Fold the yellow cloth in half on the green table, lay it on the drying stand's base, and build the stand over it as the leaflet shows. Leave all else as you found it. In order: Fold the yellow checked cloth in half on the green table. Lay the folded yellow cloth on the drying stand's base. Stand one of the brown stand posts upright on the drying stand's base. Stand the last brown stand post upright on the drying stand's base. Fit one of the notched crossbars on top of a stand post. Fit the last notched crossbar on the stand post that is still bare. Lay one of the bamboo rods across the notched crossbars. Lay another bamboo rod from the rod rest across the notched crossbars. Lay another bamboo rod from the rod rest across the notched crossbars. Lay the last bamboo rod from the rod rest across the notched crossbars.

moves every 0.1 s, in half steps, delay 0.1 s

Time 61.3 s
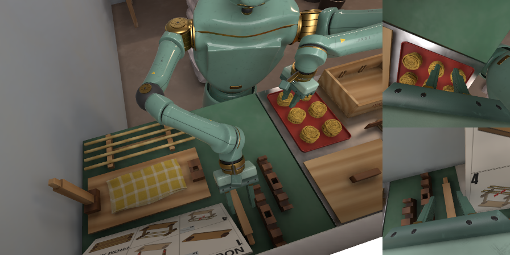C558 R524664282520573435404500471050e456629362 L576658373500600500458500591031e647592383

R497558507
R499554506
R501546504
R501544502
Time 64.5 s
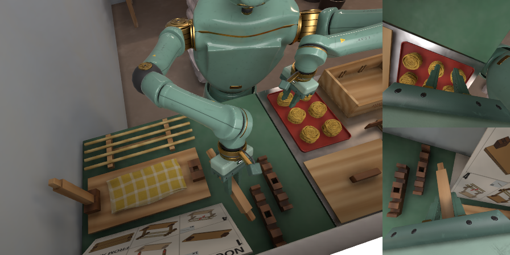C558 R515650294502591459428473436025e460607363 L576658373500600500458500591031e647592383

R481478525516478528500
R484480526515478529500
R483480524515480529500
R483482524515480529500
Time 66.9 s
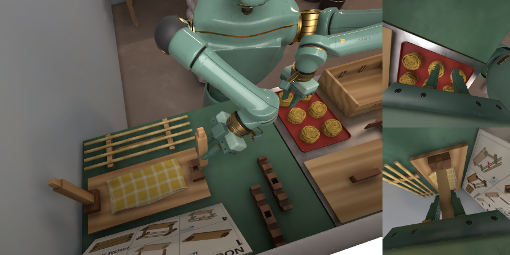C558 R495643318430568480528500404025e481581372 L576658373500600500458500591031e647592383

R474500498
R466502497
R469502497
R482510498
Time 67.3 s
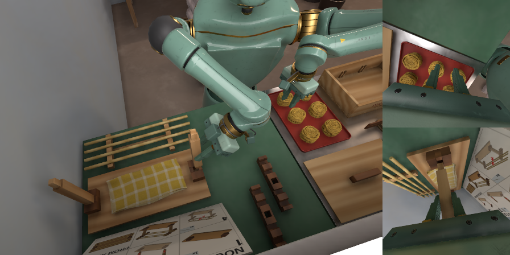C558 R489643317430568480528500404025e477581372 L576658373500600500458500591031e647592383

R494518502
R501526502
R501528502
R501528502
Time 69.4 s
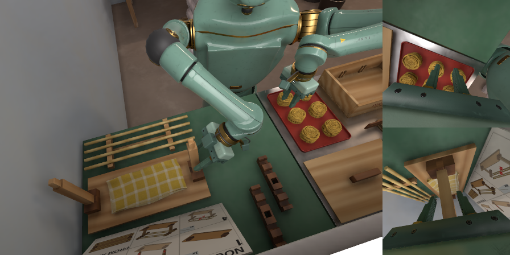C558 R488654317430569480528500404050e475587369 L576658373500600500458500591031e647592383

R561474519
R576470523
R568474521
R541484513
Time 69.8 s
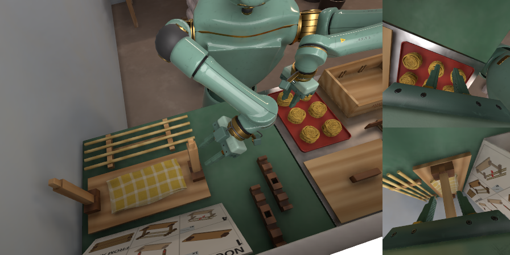C558 R501649321430568480528500404050e486585371 L576658373500600500458500591031e647592383

R513494505
hold
hold
hold
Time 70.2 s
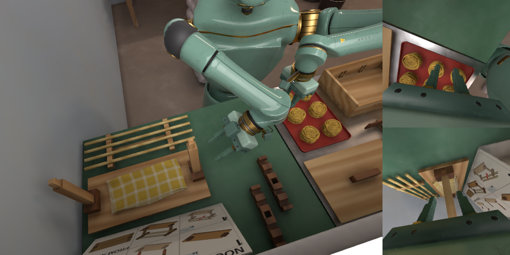C558 R504648322430568480528500404050e487584371 L576658373500600500458500591031e647592383

R500500500 L500500500
Re501502497 Le500498500
Re501500497 Le498494501
R499500503e503496501 L499500503e499492498
Re506494501 Le497490499
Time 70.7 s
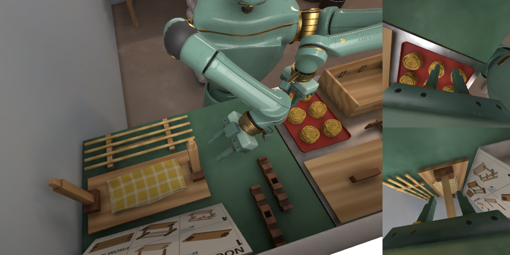C558 R504648321430568480528500404050e487584371 L576658373500600500458500591031e647591383

Re506492501 L500502500e497486502
R501502502e507494503 Le498486501
Re508492504 Le497484502
Re508492504 Le497486502
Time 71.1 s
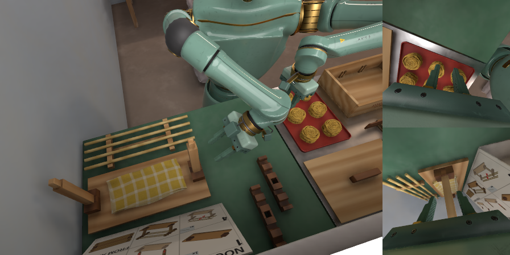C558 R504648322430568480528500404050e489582371 L576659373500600500458500591031e646588383

Re506494505 Le498486501
Re506492505 L500498500e498486504
Re506492505 Le496486505
Re507494507 Le495486503
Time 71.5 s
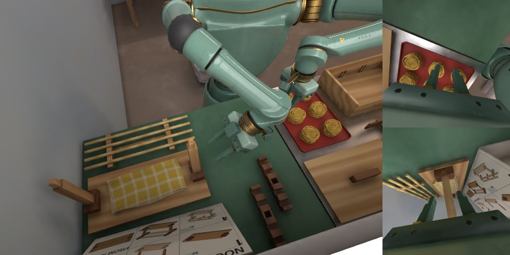C558 R504648322430568480528500404050e491581372 L576659373500600500458500591031e645585384

R501498502e508492509 Le495484506
R501498502e508492509 L500498500e495482506
Re507494507 Le495486506
Re505496507 L500498500e498490504
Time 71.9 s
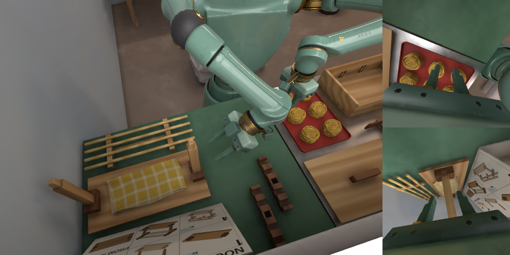C558 R504648322430568480528500404050e493579374 L576658373500600500458500591031e644581385

R500498500e503494505 Le498492504
R501496502e502494503 Le498494504
hold
hold
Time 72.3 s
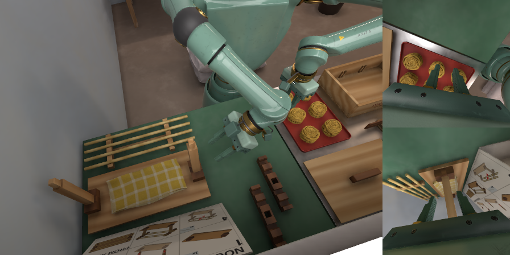C558 R504648322430568480528500404050e494579375 L576658373500600500458500591031e644580386

hold
hold
hold
R513502498495510489500
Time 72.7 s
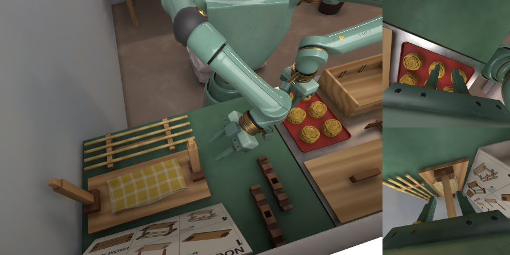C558 R504648322430568480528500404050e494578375 L576658373500600500458500591031e644580386

R525508495488520479500
R532512493485524474500
R532512493486524473500
R532510493486524473500
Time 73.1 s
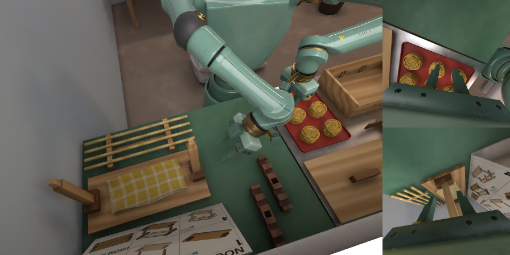C558 R510650320440578484511487401050e493582374 L576658373500600500458500591031e644580386

R532512493485524474500
R533512492485524474500
R533510492485524474500
R532510490485524474500
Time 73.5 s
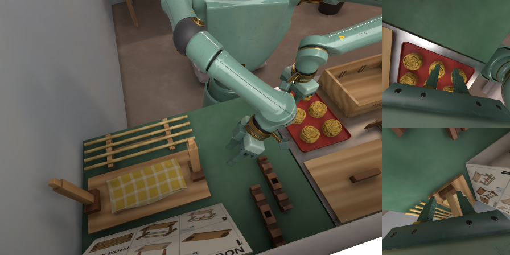C558 R518653318453587484489477403050e492585374 L576658373500600500458500591031e644580386

R532510490486524473500
R533510492486522473500
R533510492485522474500
R532508490485524474500
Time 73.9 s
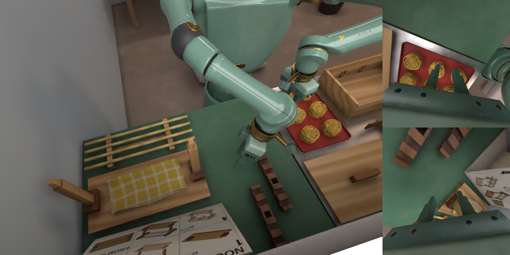C558 R525655316468593482467471410050e490589373 L576658373500600500458500591031e644580386

R534508489485524474500
R534508489486522476500
R534508489486522473500
R534508489486524473500
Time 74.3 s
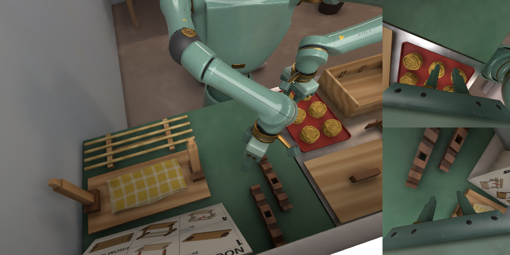C558 R532657313482596477446471421050e488592372 L576658373500600500458500591031e644580386

R531508488485524474500
R534508489485524474500
R533506487485524474500
R531506488485522474500
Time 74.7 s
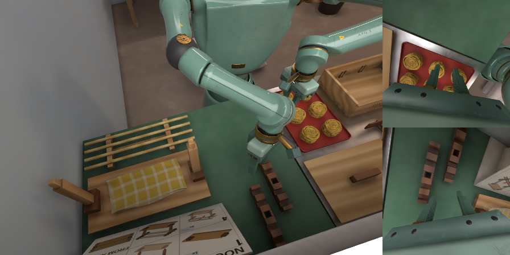C558 R539659311496595469427476436050e486597372 L576658373500600500458500591031e644580386

R531506488485522474500
R533508487486524473500
R533506487486524473500
R533506487485524474500
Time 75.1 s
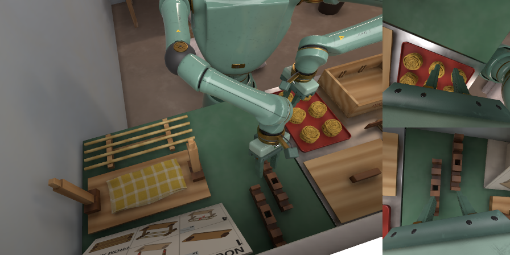C558 R546661308508591459413486452050e484602372 L576658373500600500458500591031e644580386

R531504488485524474500
R531504488485524474500
R528504488486522476500
R519502492490514485500
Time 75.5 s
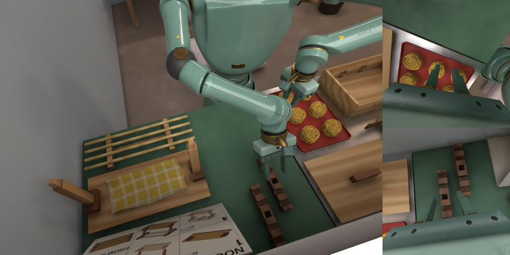C558 R553662305515584448405499470050e485607373 L576658373500600500458500591031e644580386

hold
hold
hold
R500530500
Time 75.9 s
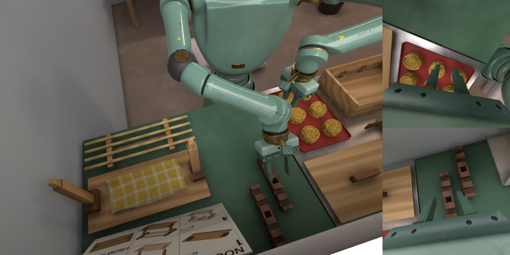C558 R554663305516582446404500472050e485608373 L576658373500600500458500591031e644580386

R502558499
R502560499
R500548500e513518508
R499544503e513510505
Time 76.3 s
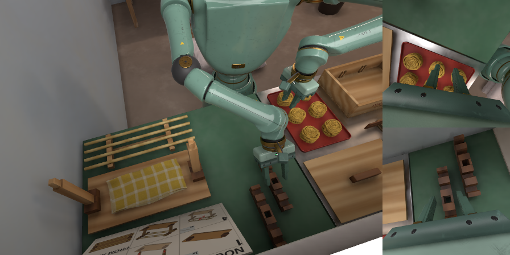C558 R554675304516582446404500472050e488614375 L576658373500600500458500591031e644580386

R499538503
R498524501
R500508500
hold
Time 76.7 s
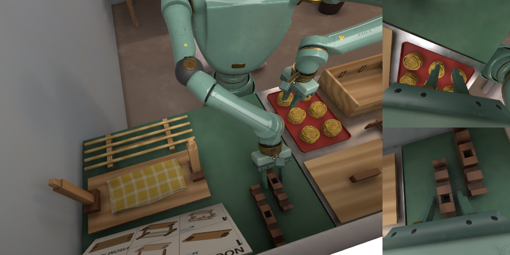C558 R554680304516582446404500472050e489616376 L576658373500600500458500591031e644580386

R501498502500500500460
R498498501500500500460
R498498501500500500460
R501498502500500500490
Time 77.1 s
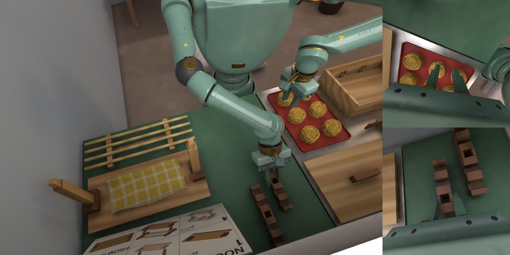C558 R554680304516582446404500472030e489616376 L576658373500600500458500591031e644580386

R501498502500500500490
R500498500500500500490
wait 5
R499464503
R498430501
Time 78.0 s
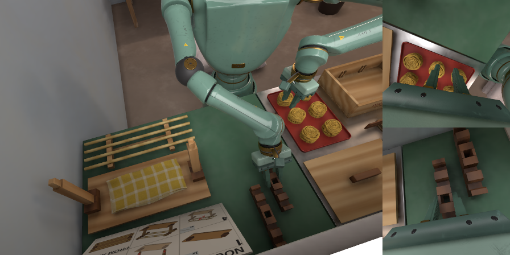C558 R554678304516582446404500472030e489615375 L576658373500600500458500591031e644580386

R498416501
R500422500
R500450500
hold
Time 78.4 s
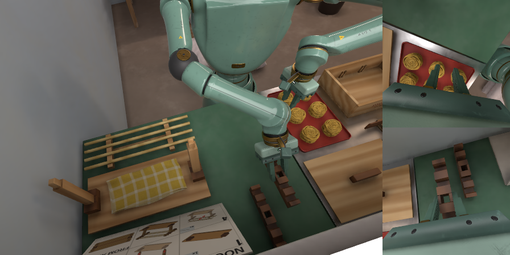C558 R554663304516582446404500472030e486606373 L576658373500600500458500591031e644580386

hold
hold
B500500501
B503497507
B508492517
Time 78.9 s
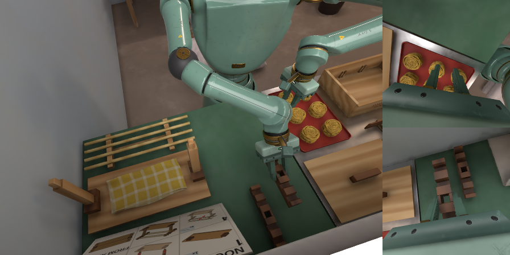C558 R555663304517582446404500471030e486606372 L577658373500600500457500591031e644580386

B512487527
B515484533
B517482535
B515484533
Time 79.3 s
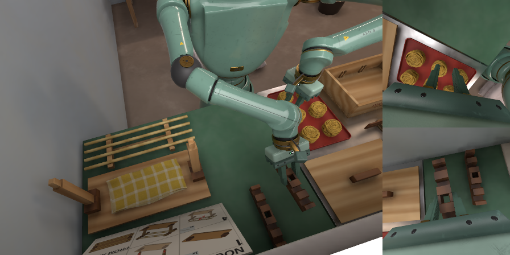C558 R564663300521582448407500462030e489606362 L579658371500600500449500586031e645580390

B512487526
B507492515
R499496503
hold
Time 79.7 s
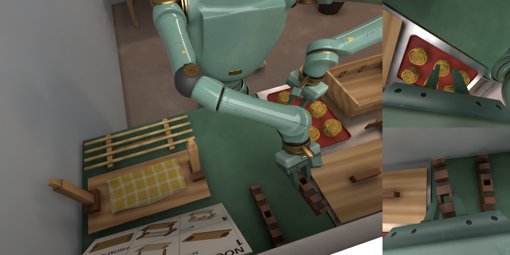C558 R569663298524583449409500458030e491606356 L581658370500600500445500584031e645580392

hold
hold
R468464500
R440430500500502500500
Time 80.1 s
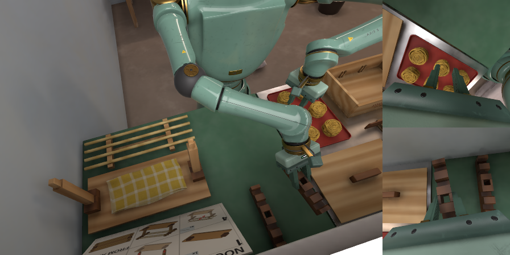C558 R566660298524582449409500458030e488604355 L581658370500600500445500584031e645580392

R427414499
R427418499500502500500
R427418499
R425420500501502502500
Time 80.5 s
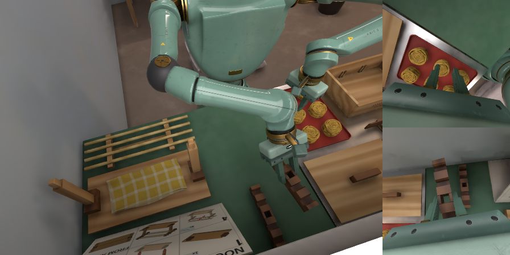C558 R551643298524582448409500459030e471593353 L581658370500600500445500584031e645580392

R420422499501504502500
R417426499
R416428497500502500500
R414430498500502500500
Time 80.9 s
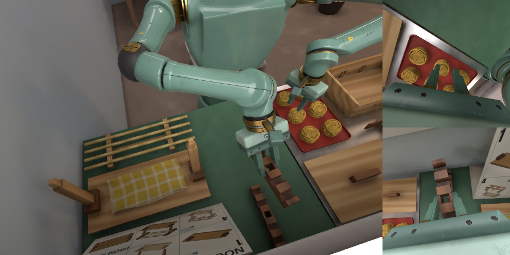C558 R533627297522582448408500461030e456584355 L581658370500600500445500584031e645580392

R412430500500502500500
R411430501500504500500
R411436501
R408442500501502502500
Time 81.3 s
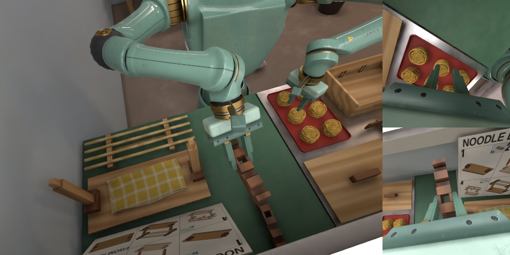C558 R515613297522582447407500462030e441578361 L581658370500600500445500584031e645580392

R405446500501504502500
R401450500
R398458500500504500500
R398464500
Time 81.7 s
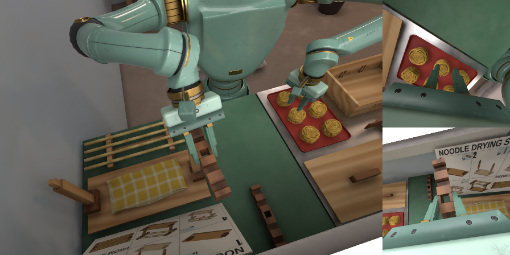C558 R494603297521582447407500465030e428576369 L581658370500600500445500584031e645580392

R395468499
R395474499501504502500
R395482499
R396490501500504500500
